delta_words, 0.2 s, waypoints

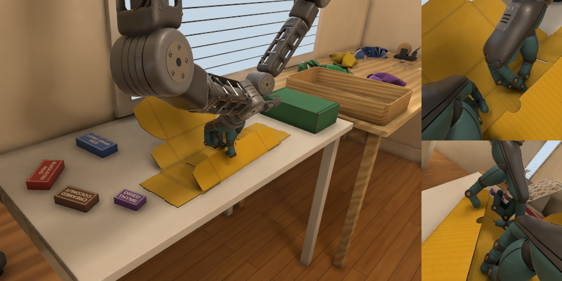R 76 515 973, -15 98 -11, -72 -18 -66, 0, tips 13 47 120, 22 46 124, 3 51 124, -12 51 122. L 50 494 884, 3 100 -2, 60 -4 -80, 27, tips 16 -18 106, 16 -76 107, 6 -43 74, -10 -40 66. Base. Camera 1271, 2 46 89, 100 -4 0

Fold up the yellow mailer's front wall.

R right 4 down 6 tipright 1t499494501i502505502m499501502r500500500 L right 24 up 22 near 20 tipaway 6 cw 2 tipleft 4 close 1t500500500i500500500m500500500r500500500 B500500500
